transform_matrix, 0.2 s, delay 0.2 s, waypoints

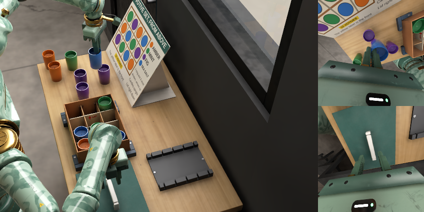R 388 -342 114, 1 -1 -100, 99 -15 1, 40. L 578 206 179, 1 0 -100, -72 -70 0, 4. Base. Camera 132 -1102 1258, 34 61 -71, 88 -47 2
right matrix: 0.151 0.989 0.006 0.388 0.989 -0.151 -0.007 -0.342 -0.006 0.007 -1.000 0.114; gripper: 0.040
left matrix: 0.698 -0.716 0.006 0.578 -0.716 -0.698 -0.001 0.206 0.005 -0.004 -1.000 0.179; gripper: 0.004
base: 0.000 0.000 0.000

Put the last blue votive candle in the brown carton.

right matrix: 0.152 0.988 0.008 0.389 0.988 -0.152 -0.003 -0.342 -0.002 0.009 -1.000 0.115
left matrix: 0.696 -0.718 0.003 0.536 -0.718 -0.696 -0.006 0.120 0.006 0.002 -1.000 0.179; gripper: 0.000
